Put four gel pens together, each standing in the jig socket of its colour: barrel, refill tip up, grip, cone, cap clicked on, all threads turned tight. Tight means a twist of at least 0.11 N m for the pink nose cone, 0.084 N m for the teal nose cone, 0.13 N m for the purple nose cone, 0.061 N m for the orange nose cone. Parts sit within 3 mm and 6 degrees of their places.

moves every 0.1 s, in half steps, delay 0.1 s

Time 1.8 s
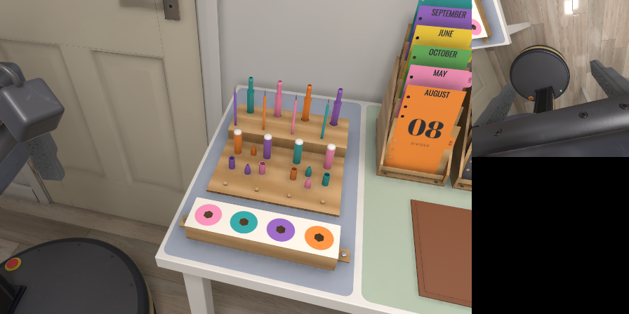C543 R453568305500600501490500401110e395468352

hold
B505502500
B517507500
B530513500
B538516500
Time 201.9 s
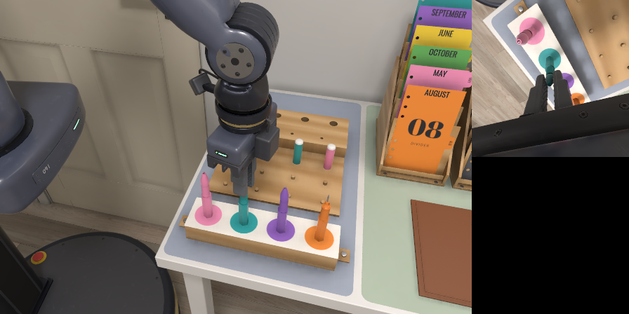C543 R501607351500600501549499587012e447484363

hold
R498502500500514500497
R498502500500532500500
R498502498500564500500
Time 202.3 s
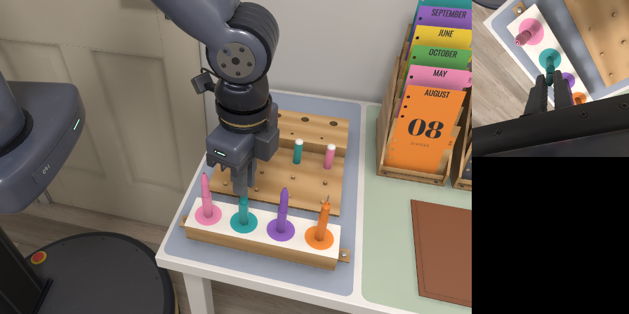C543 R501607351500600501552500585012e447484363

R498502498500592500500
R498502500500606500500
R500502500500608500500
R500502498500608500500
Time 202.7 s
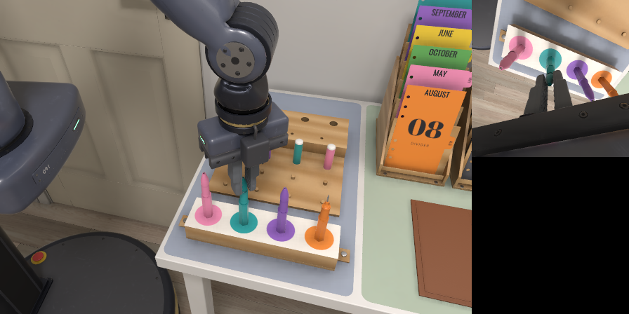C543 R501607351500600500595500531012e447483363

R498502498500610500500
R498502500500610500500
R498502500500608500500
R498502498500608500500
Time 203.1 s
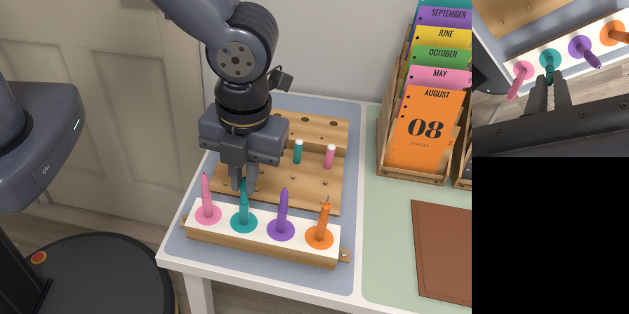C543 R501607351500600500589500454012e447483363

R498502498500610498500
R500502500500608498500
R500502500500606500500
R498502498502608500500
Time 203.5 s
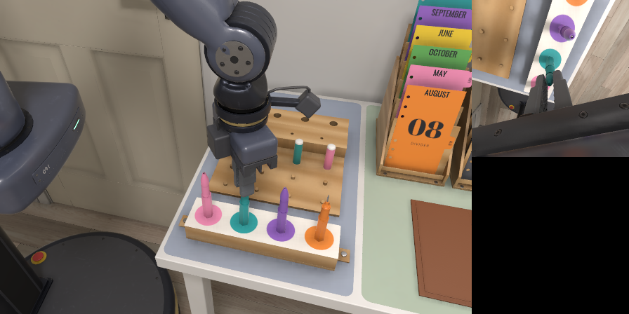C543 R501607351501600500528499404012e447483363

R498502498502608500500
R498500498500608500500
R498500500500608500500
R498500500502606500500
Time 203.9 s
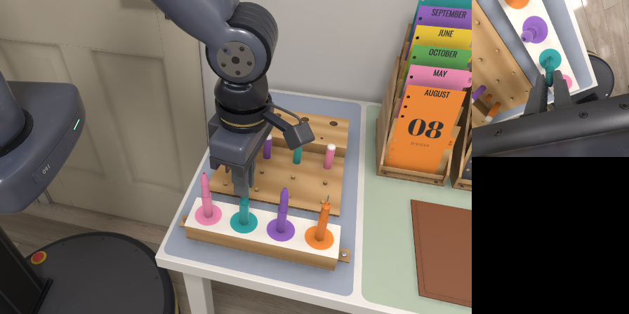C543 R501607351500600499450500414012e447483363

R498500500502604500500
R500500498500604500500
R500500500500608500500
R498500500500608500500
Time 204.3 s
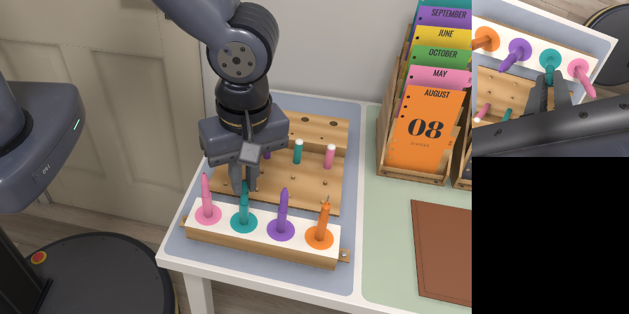C543 R501607351500600500403500475012e448484363

R498500500500606500500
R498500498500606498500
R498500498500608498500
R498500500500606500500
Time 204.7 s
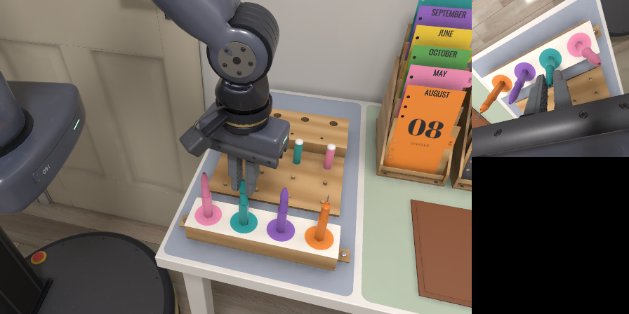C543 R501607351500600500410500544012e448484363

R500500500502606500500
R500500500500606500500
R498500498500598500500
R498500500500562498500
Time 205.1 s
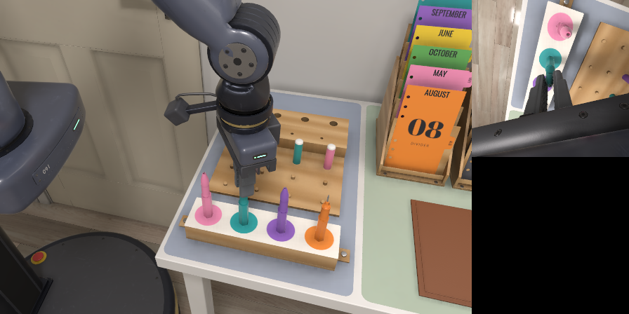C543 R501607351499600500478500597012e448484363

hold
hold
R498500498500500500500
R498500498500498500508
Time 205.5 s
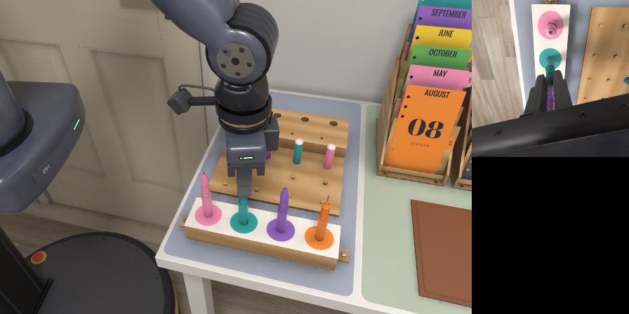C543 R501607351500600500496500600012e448484363

R500500500500488500500
R500498500500470500500
R498498500500438500500
R498498498500410500500
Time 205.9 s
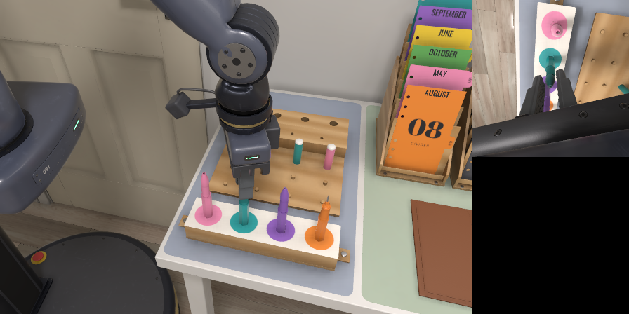C543 R501607351500600500480500598020e448484363

R498500498500396500500
R500500500500394500500
R498498500500392500500
R498498500500394500500
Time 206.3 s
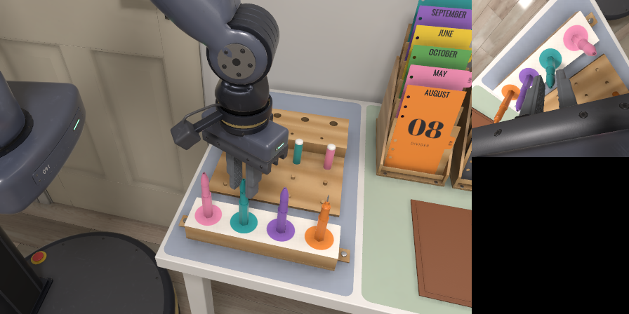C543 R501607351500600500417500556020e448484363

R498498498500394500500
R500500500500394500500
R500498500500394500500
R498498500500394500500
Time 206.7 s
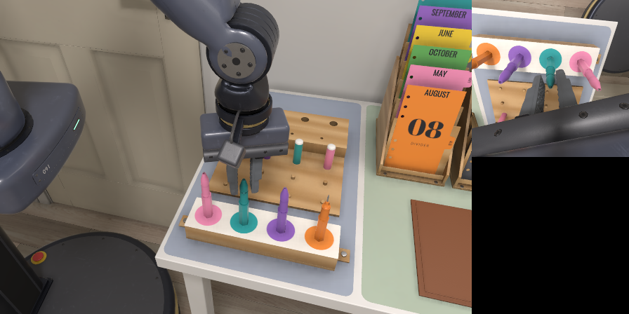C543 R501607351500600500402500479020e448484363

R498498498500394500500
R498500498500396500500
R500500500500394500500
R498500500500394500500
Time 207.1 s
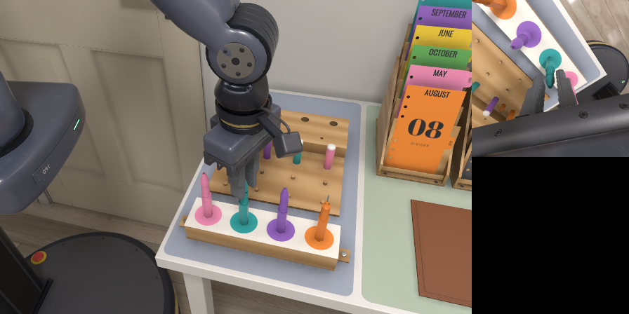C543 R501607351500600500448500415020e447484363

R498498500500394500500
R498498500498394500500
R500498500498396500500
R498500500500394500500
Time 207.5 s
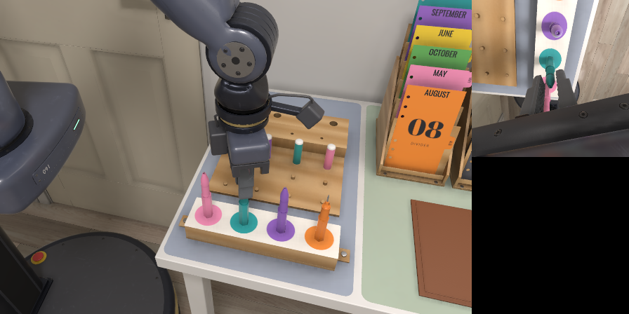C543 R501607351500600500525500403020e447483363

R498500498500394500500
R498498498500392500500
R500498500500394500500
R500498500500394500500
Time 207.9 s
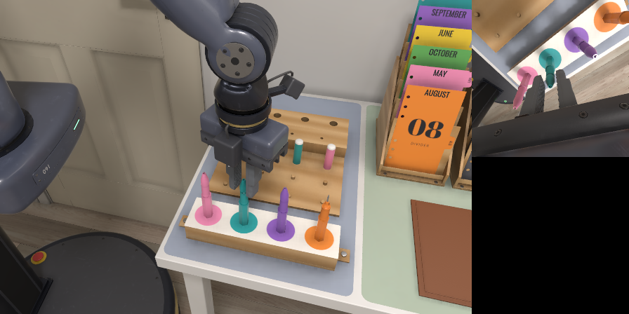C543 R501607351500600500587500450020e447483363

R498500500500392500500
R498500498500394500500
R498500498500394500500
R498498500500394500500
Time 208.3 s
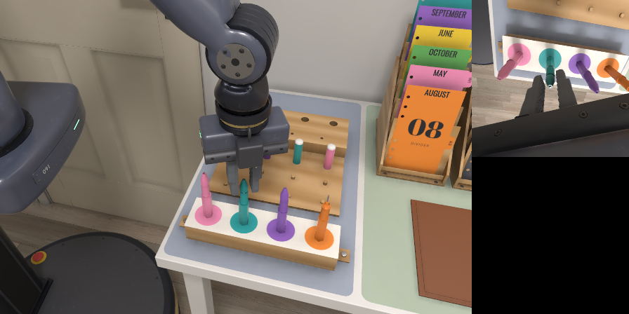C543 R501607351500600501596500528020e448484363

R498498500500394500500
R498498500500402500500
R498498500500436500500
hold
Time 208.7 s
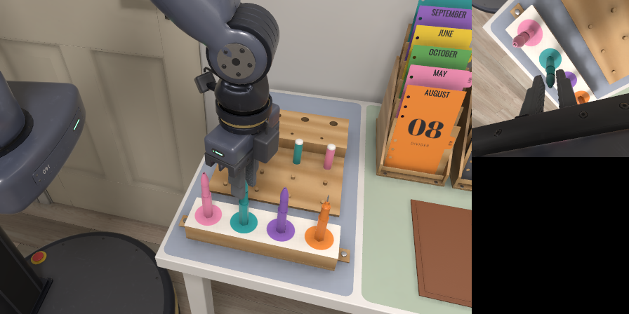C543 R501607351500600501557500582020e448484363

hold
hold
R500500498500514500490
R500500498500530500500
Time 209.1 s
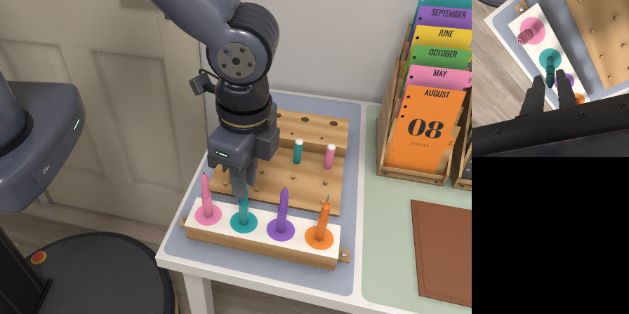C543 R501607351500600501550500587020e448484363

R498500500500562500500
R498498500500590498500
R498498500500604498500
R498500500500606500497
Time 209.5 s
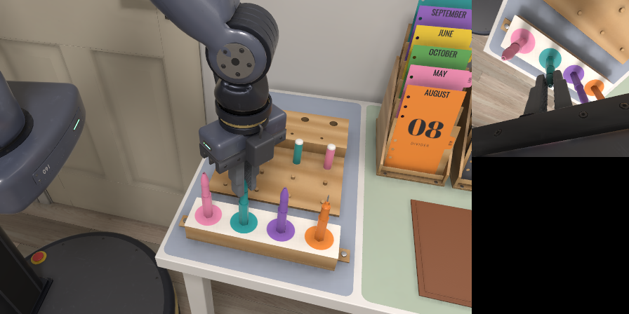C543 R501607351500600500587500550012e447484363

R500500500500606500500
R500500500500606500500
R498500500502606500500
R498500500502604498500
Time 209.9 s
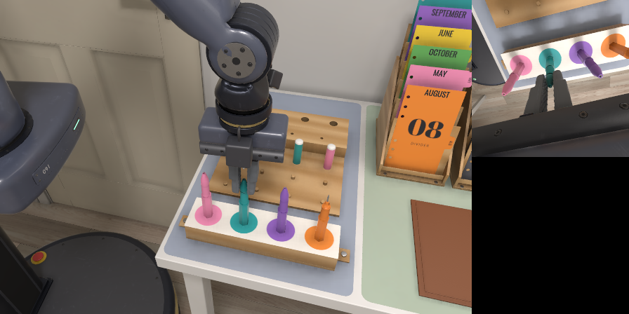C543 R501607351500600500596500472012e448484363

R498500500500604498500
R500500500500604500500
R500500498500606500500
R500500498500606500500
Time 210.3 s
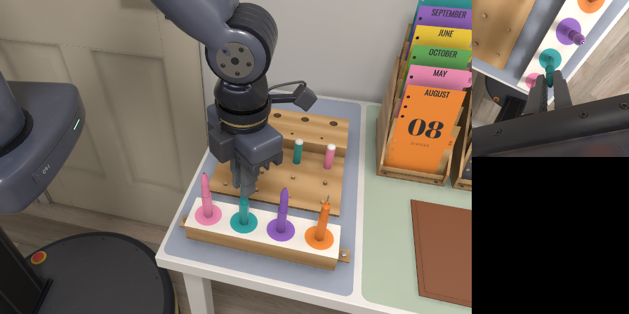C543 R501607351500600500556500417012e447484363

R498500500500606500500
R498500500500604498500
R498500500500606498500
R500500498502606500500
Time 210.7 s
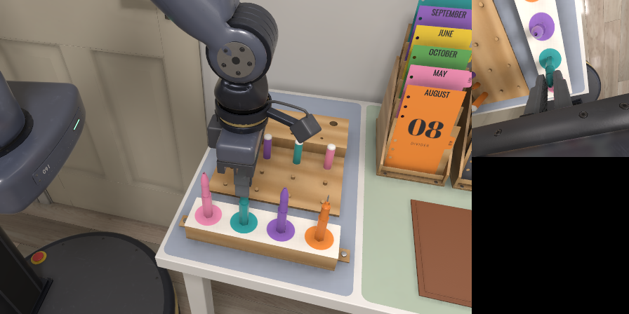C543 R501607351500600499470499405012e448484363

R500500498502608500500
R500500500500604498500
R498500500500604498500
R498500500500606500500
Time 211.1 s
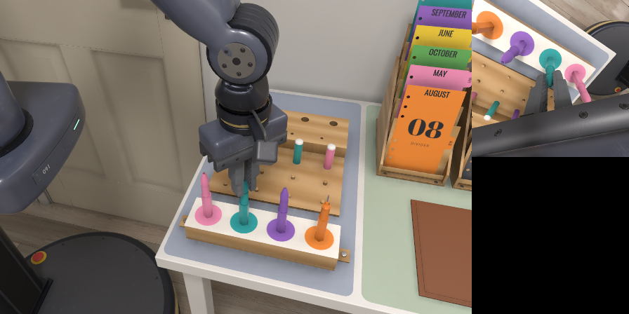C543 R501607351500600500410500456012e448484363

R500500498500606500500
R498500500500606500500
R498500500500604498500
R498500500500606498500
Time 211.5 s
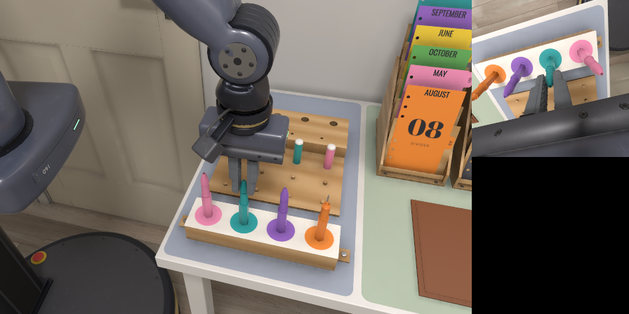C543 R501607351499600500406499533012e448484363

R498500498502608500500
R500500498502608500500
R500500500500606500500
R498500500500600500500
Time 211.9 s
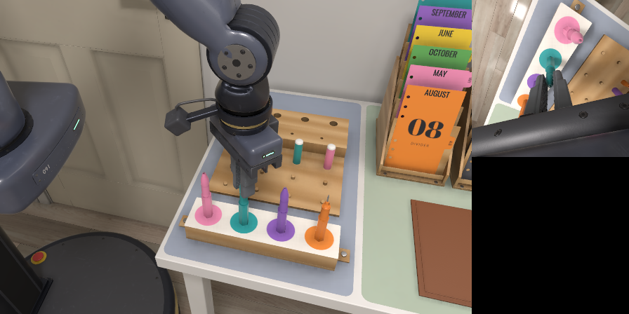C543 R501607351499600501459499591012e448484363

R498500500500560500500
R498500500500520500500
hold
hold
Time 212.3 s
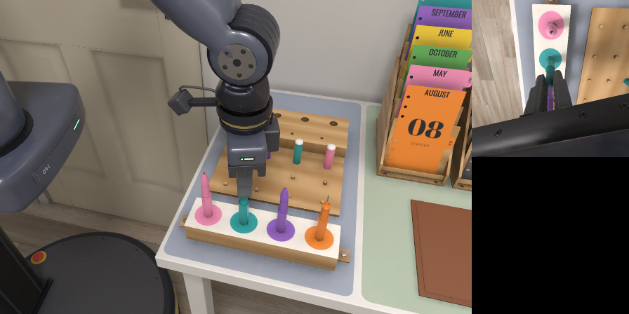C543 R501607351499600501495499600012e448484363

R498500500500488500508
R498500500500470500500
R498500500500438500500
R500498498500410500500
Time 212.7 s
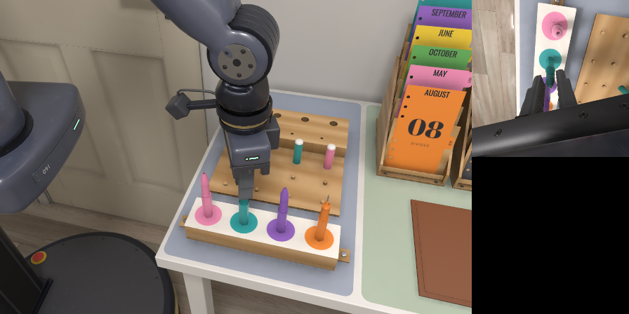C543 R501607351499600500478500598020e448484363

R500498498500398500500
R498498498500394500500
R498498500500392500500
R498498500500394500500
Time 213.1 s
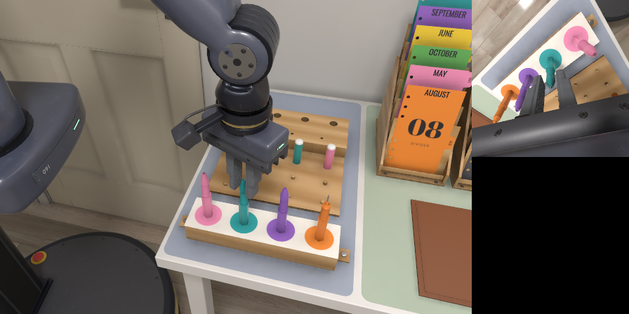C543 R501607351499600500416499555020e448484363

R500500500500394500500
R500500500500396500500
R498498498500394500500
R498498498500396500500
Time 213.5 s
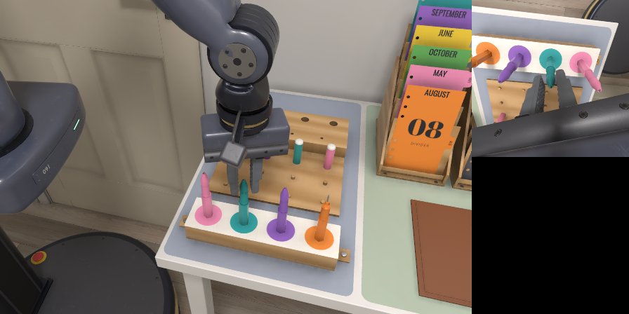C543 R501607351500600500402500478020e448484363

R498498500500394500500
R500500500500392500500
R500500500500394500500
R498500498500396500500
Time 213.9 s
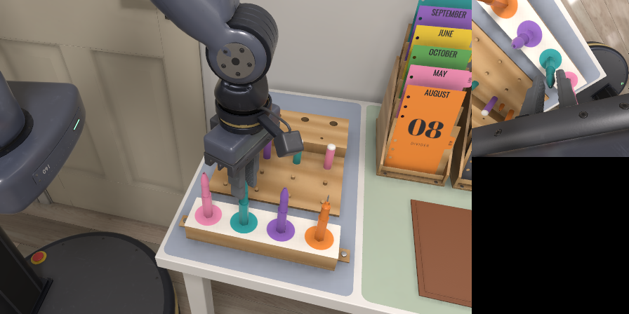C543 R501607351500600500449500414020e448484363

R498498498500396500500
R498498500500394500500
R498498500500396500500
R498498500498394500500
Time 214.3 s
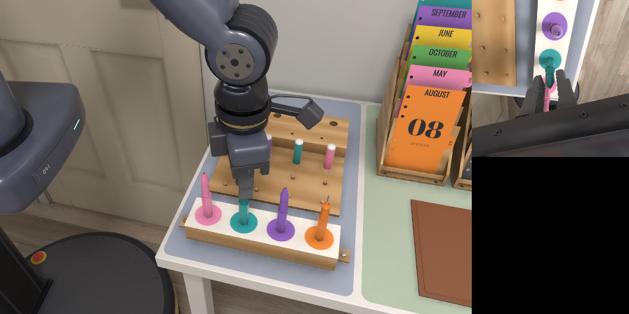C543 R501607351500600500526500403020e448484363

R498498500498396500500
R500500500500394500500
R500500500500394500500
R498500498500392500500
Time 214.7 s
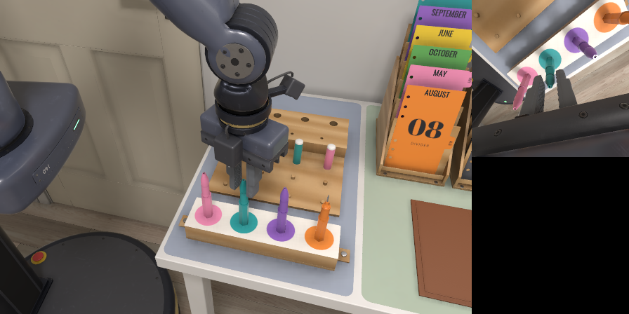C543 R501607351500600500587500450020e448484363

R498498500500394500500
R498498500500396500500
R498498500500394500500
R498498498500394500500
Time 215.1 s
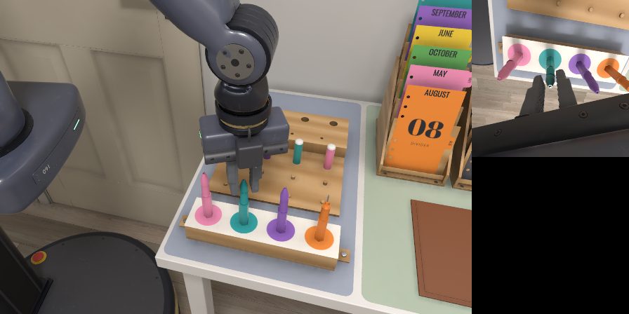C543 R501607351500600501596500529020e448484363

R500500498500396500500
R500500500500402500500
R498498500500438500500
R498498500500478498500
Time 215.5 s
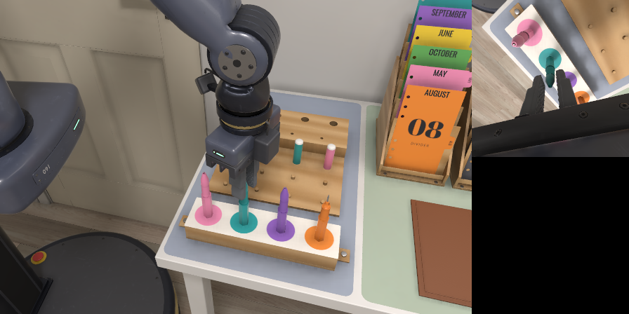C543 R501607351500600501552500585020e448484363

hold
R498500500500500500500
R498498500500502500490
R498498498500512500500
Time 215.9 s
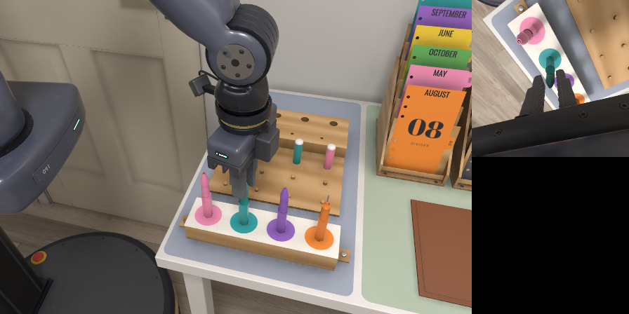C543 R501607351500600501549499587018e448484363

R498500498500530500500
R500500500500562500500
R500500500500590500500
R498500500500604500497
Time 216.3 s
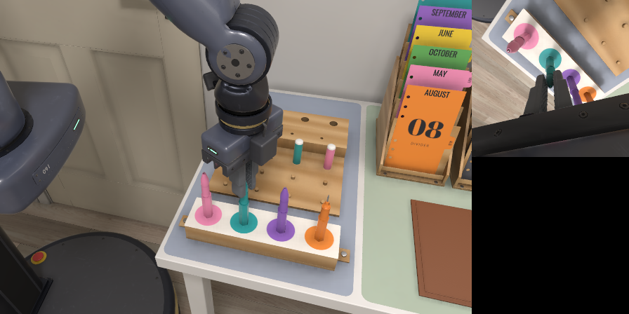C543 R501607351500600501575500566012e448484363

R498500500500606500500
R498500500500606500500
R500500500500606500500
R500500500500606500500
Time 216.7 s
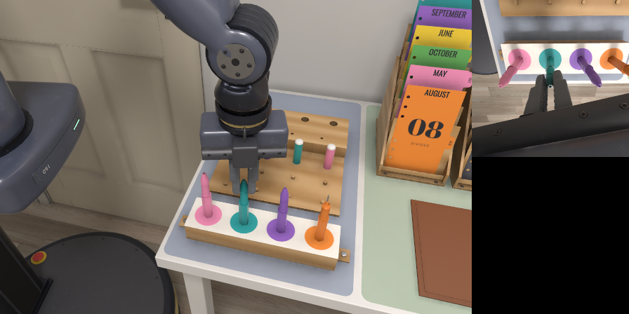C543 R501607351500600500600500492012e448484363

R498500498500606498500
R498500498500604498500
R500500500502606500500
R500500500502606500500
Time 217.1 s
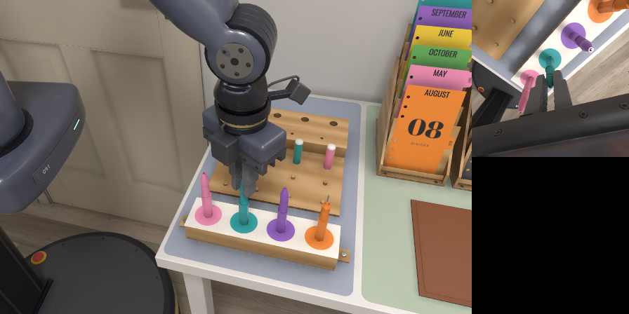C543 R501607351500600500564500423012e448484363

R498500498500608500500
R498500500500608500500
R498500500500606500500
R500500500500606498500
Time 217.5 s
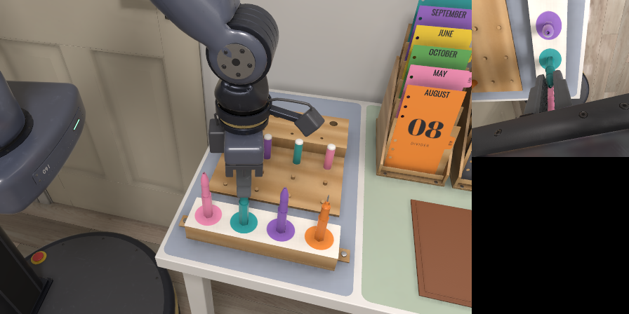C543 R501607351500600500489500401012e448484363

R500500498500606498500
R498500498500606500500
R498500500500608500500
R498500500500608500500
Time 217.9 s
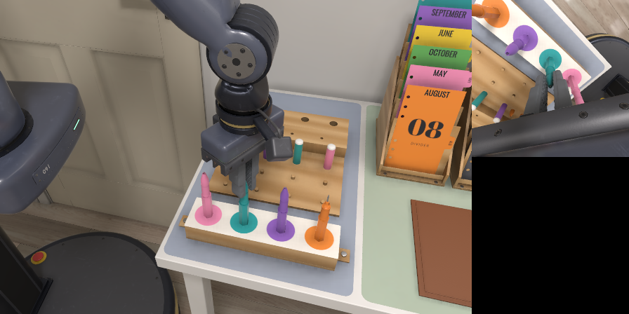C543 R501607351500600500421500439012e448484363

R498500500500606500500
R498500498502606498500
R498500498500604498500
R500500500500606500500
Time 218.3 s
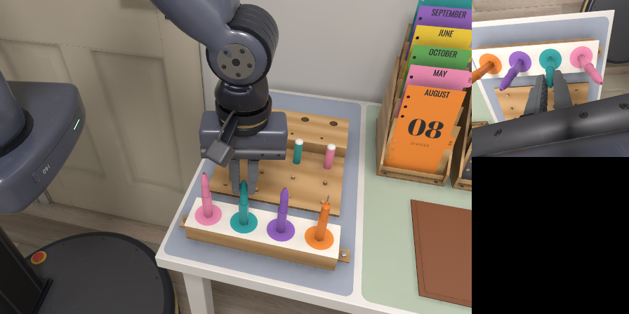C543 R501607351500600500401500515012e448484363

R500500500500606500500
R498500500500606500500
R498500500500604498500
R498500500500606498500
